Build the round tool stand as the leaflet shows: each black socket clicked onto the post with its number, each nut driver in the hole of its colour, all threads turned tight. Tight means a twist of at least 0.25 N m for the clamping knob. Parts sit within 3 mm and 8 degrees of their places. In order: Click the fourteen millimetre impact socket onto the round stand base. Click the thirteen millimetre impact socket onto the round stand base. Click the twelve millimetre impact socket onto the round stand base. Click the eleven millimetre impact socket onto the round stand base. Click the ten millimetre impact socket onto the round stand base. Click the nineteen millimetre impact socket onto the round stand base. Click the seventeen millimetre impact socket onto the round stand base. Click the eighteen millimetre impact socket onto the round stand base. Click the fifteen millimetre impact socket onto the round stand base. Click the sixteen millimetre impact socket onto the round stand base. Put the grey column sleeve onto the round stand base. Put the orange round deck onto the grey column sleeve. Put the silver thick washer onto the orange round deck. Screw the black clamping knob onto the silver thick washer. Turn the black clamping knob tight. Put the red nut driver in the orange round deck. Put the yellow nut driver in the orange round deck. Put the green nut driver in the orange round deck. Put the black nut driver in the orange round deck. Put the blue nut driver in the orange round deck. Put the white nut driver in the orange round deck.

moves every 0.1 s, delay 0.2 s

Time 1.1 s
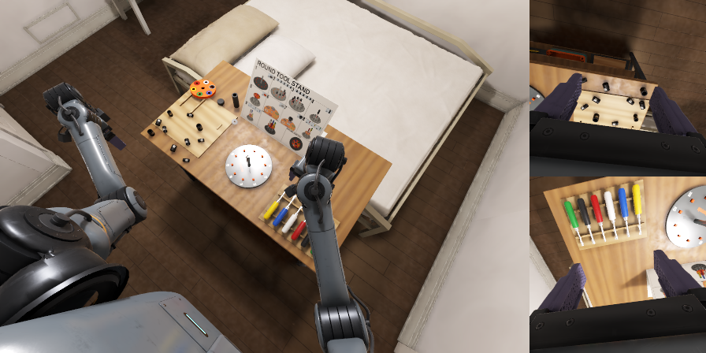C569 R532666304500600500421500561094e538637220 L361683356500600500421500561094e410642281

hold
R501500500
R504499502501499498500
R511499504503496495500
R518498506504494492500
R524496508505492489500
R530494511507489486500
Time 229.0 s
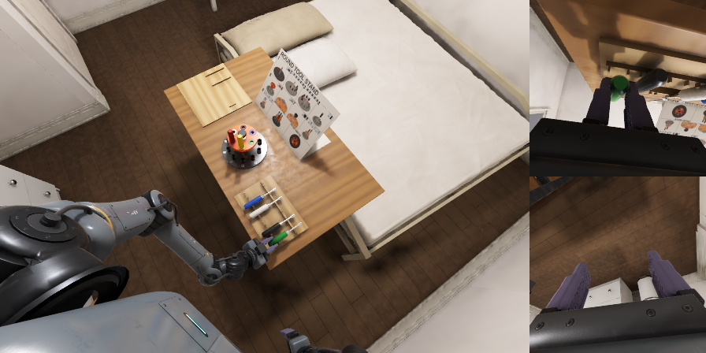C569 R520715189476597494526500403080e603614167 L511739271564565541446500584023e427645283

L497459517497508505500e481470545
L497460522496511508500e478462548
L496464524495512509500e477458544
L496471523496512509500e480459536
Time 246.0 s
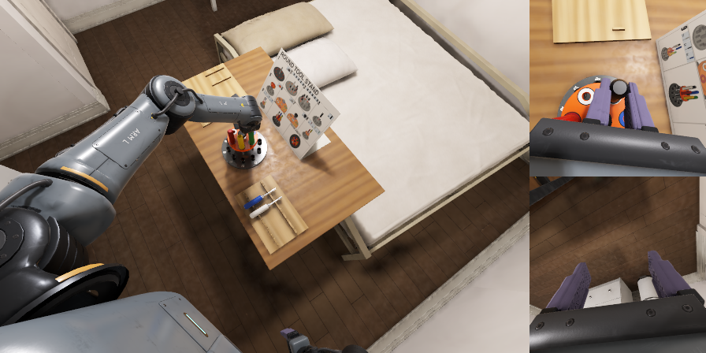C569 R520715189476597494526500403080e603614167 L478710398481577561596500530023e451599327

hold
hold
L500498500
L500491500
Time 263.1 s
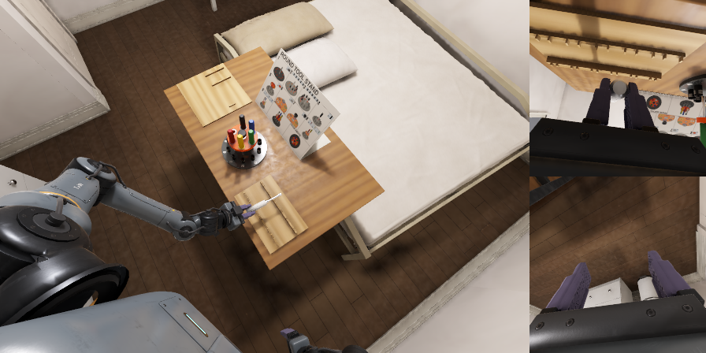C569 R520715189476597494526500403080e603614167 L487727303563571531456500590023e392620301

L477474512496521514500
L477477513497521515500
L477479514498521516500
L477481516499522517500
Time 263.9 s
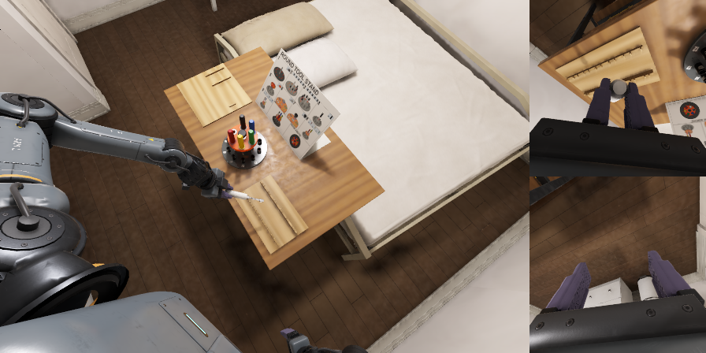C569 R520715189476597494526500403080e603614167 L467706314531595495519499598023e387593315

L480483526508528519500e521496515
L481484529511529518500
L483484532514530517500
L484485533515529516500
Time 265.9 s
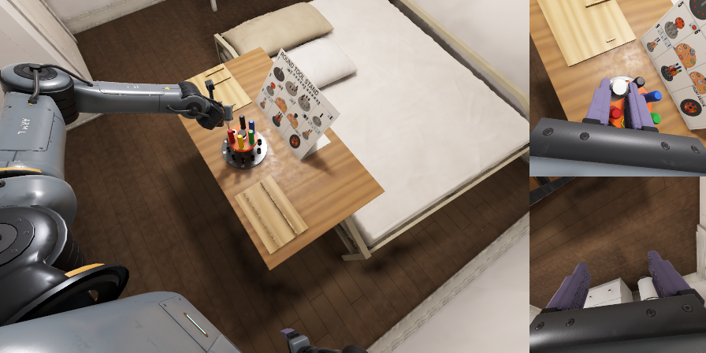C569 R520715189476597494526500403080e603614167 L466684391504577564600499495023e402589325

hold
L500500500
hold
hold
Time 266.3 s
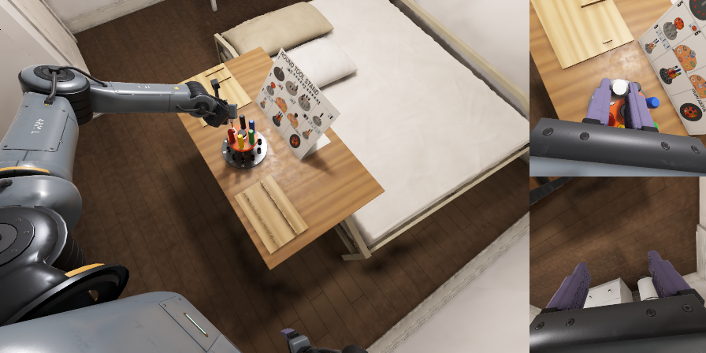C569 R520715189476597494526500403080e603614167 L468687392504577564600499495023e404590325

L500502500
L500504500
L500507500500500501500
L500509500
L500513500
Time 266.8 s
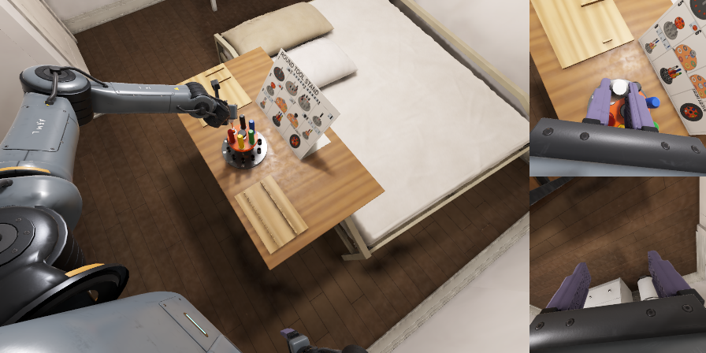C569 R520715189476597494526500403080e603614167 L468688392503577564600500495023e405591326

L500517500
L500522499
L500525499
L500525500
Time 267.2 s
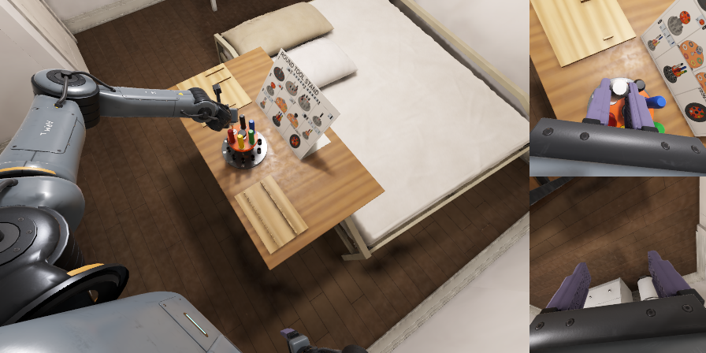C569 R520715189476597494526500403080e603614167 L468695392503577564600500495023e408595325

L500522500
L500517500
L500512500
L500508500
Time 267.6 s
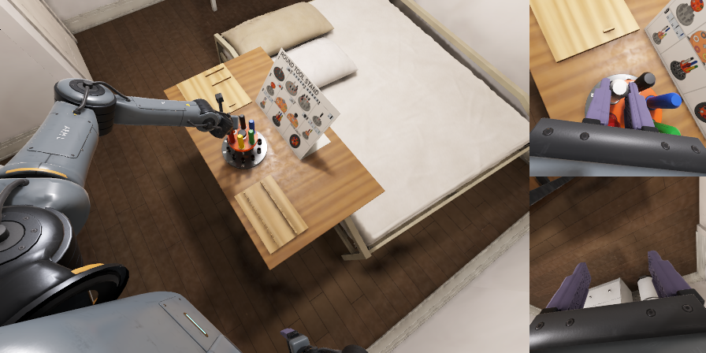C569 R520715189476597494526500403080e603614167 L468706392503577564600500495023e412600325

L500506500
L500504500
L500502500
L500501500
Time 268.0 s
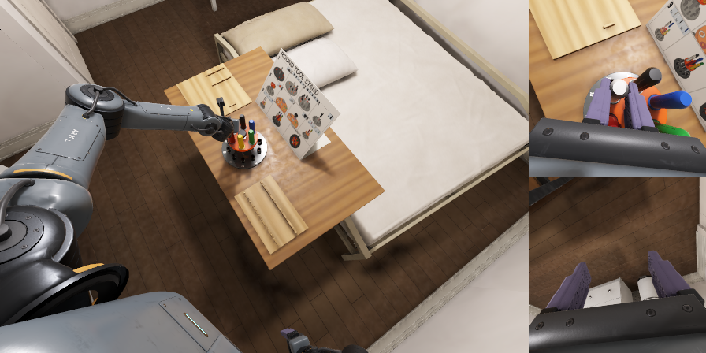C569 R520715189476597494526500403080e603614167 L468709392503577564600500495023e414602325

hold
hold
L500500500500500500511
hold
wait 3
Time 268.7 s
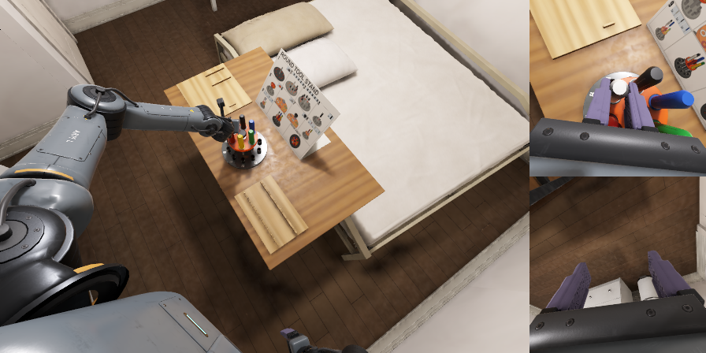C569 R520715189476597494526500403080e603614167 L468710392503577564600500495023e414602325

hold
L500495500
L500487500
L499478500
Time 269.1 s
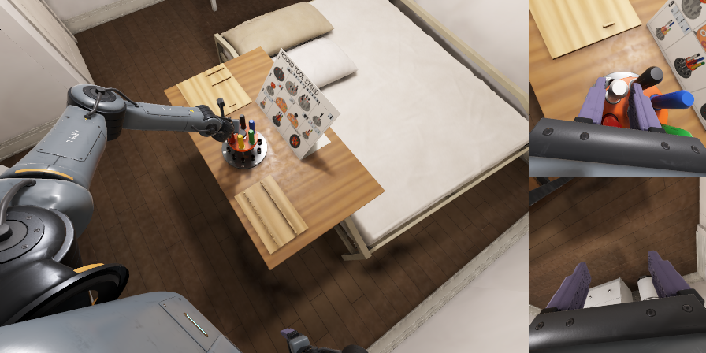C569 R520715189476597494526500403080e603614167 L468710392503577564600500495034e413601325

L500473499
L500466495499500500500
L501461487497500500500e481477501
L501460476495500500536e481476500
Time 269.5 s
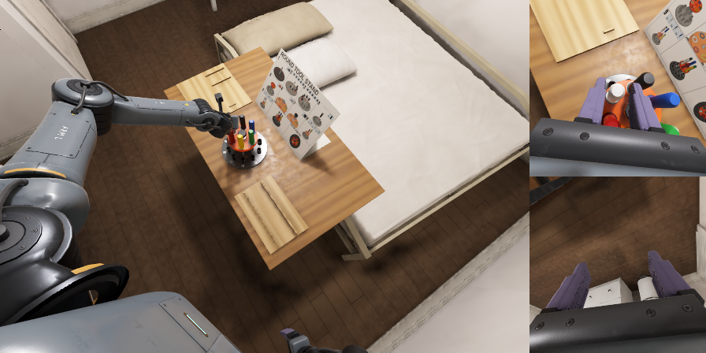C569 R520715189476597494526500403080e603614167 L468699392503577564600500495034e407595325

L501465462492499500500
L500475454490499501500
L501486453490500501500
L501497462491500501500
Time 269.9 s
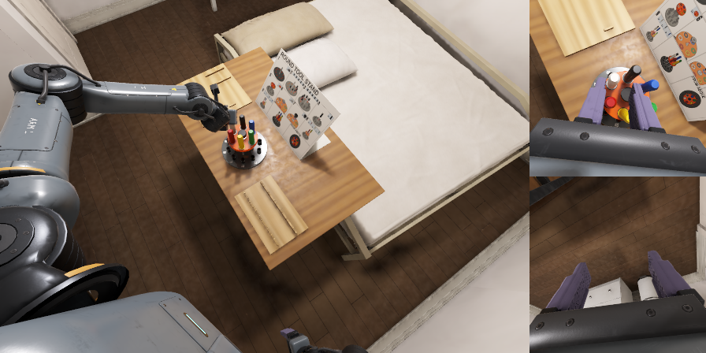C569 R520715189476597494526500403080e603614167 L468683378503582557600499495039e399587324

L500507474493500501500
L501509486
L501505493
hold
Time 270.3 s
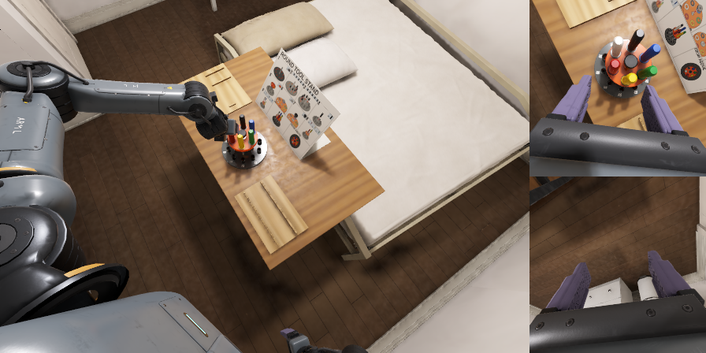C569 R520715189476597494526500403080e603614167 L468682364502588548600500495070e399587324

hold
hold
hold
hold
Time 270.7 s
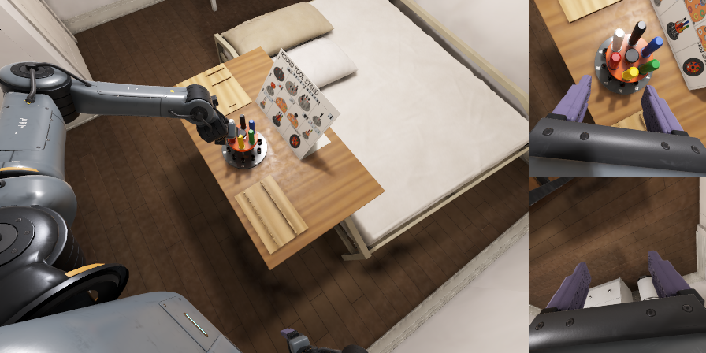C569 R520715189476597494526500403080e603614167 L468683363502588547600500495070e399587324

hold
hold
hold
hold
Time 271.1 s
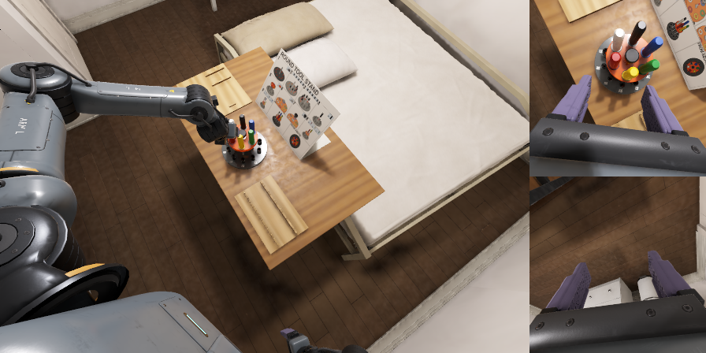C569 R520715189476597494526500403080e603614167 L468683363502588547600500495070e399587324

hold
hold
hold
hold
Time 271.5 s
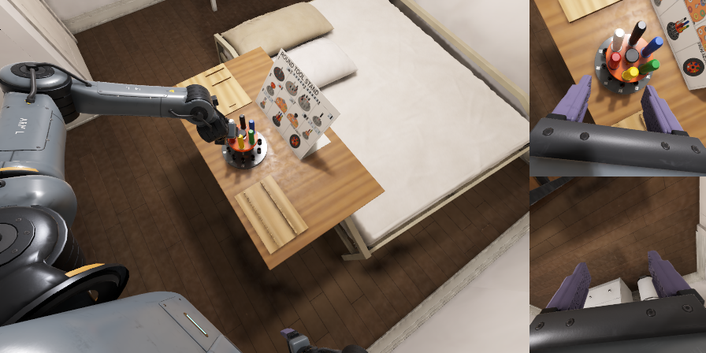C569 R520715189476597494526500403080e603614167 L468683363502588547600500495070e399587324

done
